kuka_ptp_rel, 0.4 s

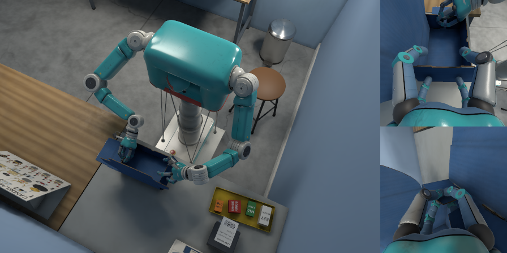R joints 49 39 -78 109 -6 -72 -44, 517 -130 50, 85 9 -51, -43 67 -61, 0, tips 0 -6 122, 7 0 122, 0 8 122, -7 0 122. L joints 35 23 -12 94 75 -89 87, 483 107 142, 5 -76 -64, -67 -50 55, 80, tips 0 47 123, 47 0 123, 0 -46 123, -47 0 123. Torso joints 443. Base. Camera 806 362 1435, -40 -18 -90, -45 89 2

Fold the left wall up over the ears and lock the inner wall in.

R: PTP_REL {A1 0.05, A2 0.00, A3 0.02, A4 0.09, A5 0.06, A6 -0.10, A7 -0.05}
R: GRIP(0.0)
L: PTP_REL {A1 -3.99, A2 6.88, A3 7.78, A4 -1.51, A5 6.08, A6 -5.41, A7 -7.70}
L: GRIP(80.7)
L: SET_middle({middle_x 0.0, middle_y 0.3, middle_z -1.0})
